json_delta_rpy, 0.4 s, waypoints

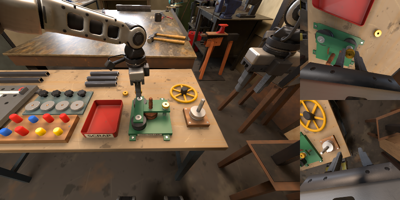R 420 -323 982, 0 0 -100, -10 -99 0, 50. L 487 48 910, 0 0 -100, 99 12 0, 27. Base. Head 0 46. Camera 121 0 1232, 70 0 -72, 0 -100 0

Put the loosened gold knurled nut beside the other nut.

{"right": {"position": {"x": 0.0, "y": 0.3, "z": 0.1}}, "left": {"position": {"x": 46.7, "y": 64.9, "z": 25.8}, "rotation": {"roll": -0.1, "pitch": -0.1, "yaw": -34.7}, "grip": 0.14}, "head": {"pan": 0.1, "tilt": -0.2}}
